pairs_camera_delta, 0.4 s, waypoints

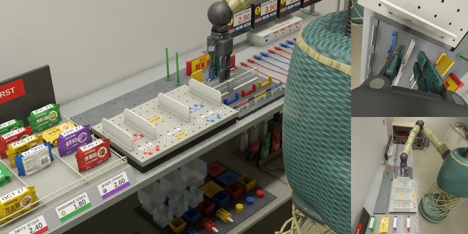R 162 -157 1972, 4 85 52, -72 -34 61, 32. Camera 975, -4 -85 -52

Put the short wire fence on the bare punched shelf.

position x=+6 y=+44 z=+31 rotation rx=+0.1 ry=+4.4 rz=+2.3
